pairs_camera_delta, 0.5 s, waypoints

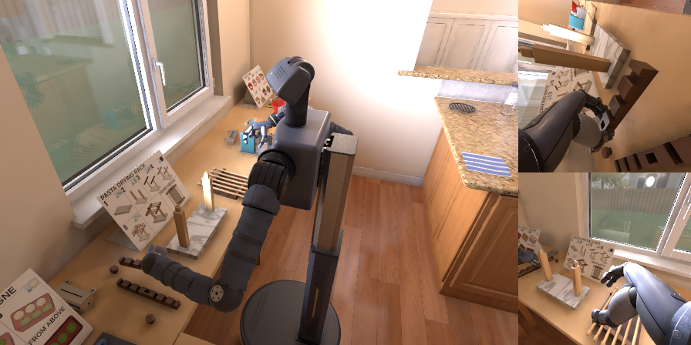R -28 -142 1525, -30 95 0, -95 -30 1, 53, tips 15 12 124, 24 81 125, 6 81 126, -10 40 66, -21 39 60. L -415 365 1209, -56 59 58, -26 54 -80, 19, tips 15 -29 124, 24 -63 125, 6 -63 126, -10 -42 56, -22 -41 51. Base. Camera 1059, 0 -83 -56

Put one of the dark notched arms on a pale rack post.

R: position x=+0 y=+0 z=+0 grip=+1 thumb thumb_x=+0 thumb_y=-1 thumb_z=+0 index index_x=+0 index_y=+0 index_z=+0 ring ring_x=+0 ring_y=+0 ring_z=+0 little little_x=+0 little_y=+0 little_z=+0 | L: position x=+11 y=-105 z=-42 rotation rx=-0.1 ry=+0.3 rz=-0.5 grip=-15 thumb thumb_x=+1 thumb_y=-17 thumb_z=-5 index index_x=-1 index_y=+8 index_z=-3 middle middle_x=+0 middle_y=+8 middle_z=-3 ring ring_x=+1 ring_y=+1 ring_z=+0 little little_x=+0 little_y=+0 little_z=+0 | base forward=+0 left=+0 turn_left=+0.0
